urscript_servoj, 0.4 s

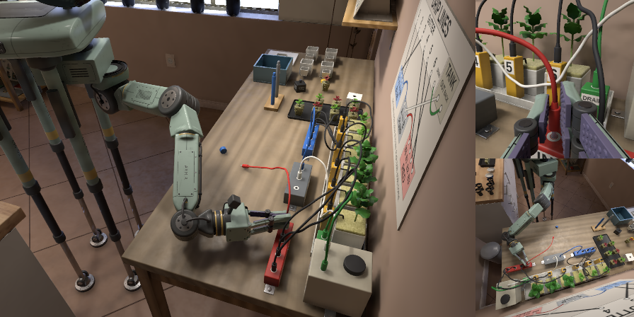R joints 38 106 130 68 142 93 -119, 751 -552 73, 100 6 -4, 6 -100 3, 10. Torso joints 585. Base. Camera 610 -1104 724, 4 78 -63, 100 -6 -1
servoj([0.6661, 1.8567, 2.2670, 1.1853, 2.4709, 1.6306, -2.0841])
rq_move(233)
set_torso([0.585])
set_base([0.000, 0.000, 0.0000])

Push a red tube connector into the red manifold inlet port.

servoj([0.6705, 1.8320, 2.2743, 1.1753, 2.4809, 1.6292, -2.0977])
rq_move(255)
